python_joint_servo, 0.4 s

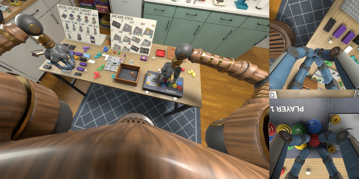R joints 59 76 -100 131 73 -91 36, 492 -204 883, 0 0 -100, 81 59 0, 36, tips 0 -28 179, 29 0 178, 0 28 178, -31 -1 178. L joints 95 88 -89 126 89 -92 -79, 454 519 988, 0 0 -100, 35 94 0, 5, tips 0 12 178, 13 0 177, 0 -12 178, -11 0 178. Torso joints 296. Base. Camera 85 16 1521, 41 4 -91, 11 -99 1
right.servo_j([1.038, 1.331, -1.749, 2.287, 1.280, -1.596, 0.633])
right.gripper.move(0.036)
right.move_thumb(0.000, -0.028, 0.179)
right.move_index(0.029, 0.000, 0.178)
right.move_middle(0.000, 0.028, 0.178)
right.move_ring(-0.031, -0.001, 0.178)
left.servo_j([1.656, 1.534, -1.559, 2.202, 1.546, -1.605, -1.384])
left.gripper.move(0.005)
left.move_thumb(0.000, 0.012, 0.178)
left.move_index(0.013, 0.000, 0.177)
left.move_middle(0.000, -0.012, 0.178)
left.move_ring(-0.011, 0.000, 0.178)
torso.move(0.296)
base.move(0.000, 0.000, 0.000)

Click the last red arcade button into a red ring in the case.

right.servo_j([1.036, 1.338, -1.730, 2.291, 1.298, -1.606, 0.635])
right.gripper.move(0.009)
right.move_thumb(0.000, -0.015, 0.179)
right.move_index(0.017, 0.000, 0.178)
right.move_middle(0.000, 0.015, 0.179)
right.move_ring(-0.012, 0.000, 0.178)
left.gripper.move(0.000)
left.move_thumb(0.000, 0.010, 0.177)
left.move_index(0.010, 0.000, 0.177)
left.move_middle(0.000, -0.009, 0.177)
left.move_ring(-0.008, 0.000, 0.176)
